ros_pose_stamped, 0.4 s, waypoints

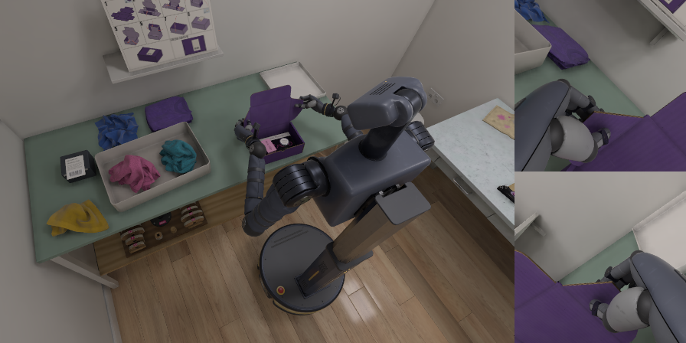R 607 -139 985, 26 94 -21, 96 -28 -4, 0, tips 16 44 122, 21 56 124, 4 56 125, -13 54 122, -27 55 110. L 595 138 986, 72 -63 -31, -64 -77 8, 0, tips 16 -44 121, 21 -56 125, 4 -57 124, -12 -57 121, -27 -59 109. Base. Camera -228 527 2001, 46 -27 -85, -41 -91 6
right_pose: {position: {x: 0.6069, y: -0.1394, z: 0.9847}, orientation: {x: -0.629, y: -0.459, z: -0.492, w: 0.389}}
right_gripper: {position: 0.0000}
right_thumb: {thumb_x: 0.0161, thumb_y: 0.0437, thumb_z: 0.1222}
right_index: {index_x: 0.0211, index_y: 0.0561, index_z: 0.1244}
right_middle: {middle_x: 0.0043, middle_y: 0.0556, middle_z: 0.1245}
right_ring: {ring_x: -0.0125, ring_y: 0.0540, ring_z: 0.1217}
right_little: {little_x: -0.0274, little_y: 0.0551, little_z: 0.1096}
left_pose: {position: {x: 0.5947, y: 0.1375, z: 0.9862}, orientation: {x: 0.768, y: -0.253, z: 0.542, w: 0.230}}
left_gripper: {position: 0.0000}
left_thumb: {thumb_x: 0.0157, thumb_y: -0.0440, thumb_z: 0.1215}
left_index: {index_x: 0.0206, index_y: -0.0560, index_z: 0.1246}
left_middle: {middle_x: 0.0043, middle_y: -0.0569, middle_z: 0.1238}
left_ring: {ring_x: -0.0120, ring_y: -0.0573, ring_z: 0.1214}
left_little: {little_x: -0.0265, little_y: -0.0595, little_z: 0.1091}
base: {forward: 0.0000, left: 0.0000, turn_left: 0.000}

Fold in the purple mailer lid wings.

right_pose: {position: {x: 0.6070, y: -0.1387, z: 0.9847}, orientation: {x: -0.629, y: -0.460, z: -0.491, w: 0.389}}
right_thumb: {thumb_x: 0.0178, thumb_y: 0.0645, thumb_z: 0.1123}
right_index: {index_x: 0.0199, index_y: 0.0398, index_z: 0.1170}
right_middle: {middle_x: 0.0046, middle_y: 0.0520, middle_z: 0.1232}
right_ring: {ring_x: -0.0120, ring_y: 0.0504, ring_z: 0.1201}
right_little: {little_x: -0.0266, little_y: 0.0543, little_z: 0.1087}
left_pose: {position: {x: 0.5983, y: 0.1384, z: 0.9861}, orientation: {x: 0.766, y: -0.254, z: 0.542, w: 0.233}}
left_thumb: {thumb_x: 0.0186, thumb_y: -0.0653, thumb_z: 0.1106}
left_index: {index_x: 0.0197, index_y: -0.0409, index_z: 0.1176}
left_middle: {middle_x: 0.0043, middle_y: -0.0509, middle_z: 0.1218}
left_ring: {ring_x: -0.0116, ring_y: -0.0543, ring_z: 0.1204}
left_little: {little_x: -0.0269, little_y: -0.0591, little_z: 0.1090}
